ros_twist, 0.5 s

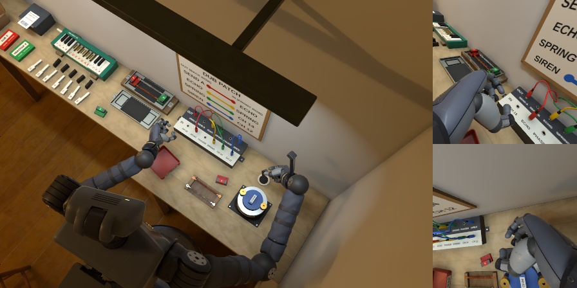R 563 -263 193, -18 78 -60, 71 -32 -63, 13, tips 17 27 106, 18 67 108, 6 43 74, -10 41 66, -21 39 60. L 545 174 127, 70 -40 -59, -52 -85 -4, 13, tips 18 -28 106, 17 -67 107, 6 -43 74, -10 -40 66, -21 -39 59. Base. Camera 53 -301 1647, 32 17 -93, 51 -86 2

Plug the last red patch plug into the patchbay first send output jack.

right_twist: {linear: {x: 0.000, y: 0.000, z: 0.000}, angular: {x: 0.00, y: 0.00, z: 0.00}}
right_gripper: {position: 0.013}
right_thumb: {thumb_x: 0.000, thumb_y: 0.000, thumb_z: 0.000}
right_index: {index_x: 0.000, index_y: 0.000, index_z: 0.000}
right_middle: {middle_x: 0.000, middle_y: 0.000, middle_z: 0.000}
right_ring: {ring_x: 0.000, ring_y: 0.000, ring_z: 0.000}
right_little: {little_x: 0.000, little_y: 0.000, little_z: 0.000}
left_twist: {linear: {x: -0.194, y: -0.013, z: 0.006}, angular: {x: 0.00, y: 0.03, z: -0.28}}
left_gripper: {position: 0.013}
left_thumb: {thumb_x: 0.000, thumb_y: 0.000, thumb_z: 0.000}
left_index: {index_x: 0.000, index_y: 0.000, index_z: 0.000}
left_middle: {middle_x: 0.000, middle_y: 0.000, middle_z: 0.000}
left_ring: {ring_x: 0.000, ring_y: 0.000, ring_z: 0.000}
left_little: {little_x: 0.000, little_y: 0.000, little_z: 0.000}
cmd_vel: {linear: {x: 0.000, y: 0.000}, angular: {z: 0.000}}
